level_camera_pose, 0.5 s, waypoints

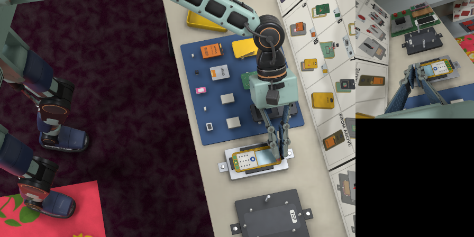R 187 1319 418, 13 71 -69, -98 0 -19, 6. Camera 2194, -4 94 35, 100 4 0
R547830355513571431402500481006

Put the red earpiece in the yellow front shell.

R546831355513571431402500481007
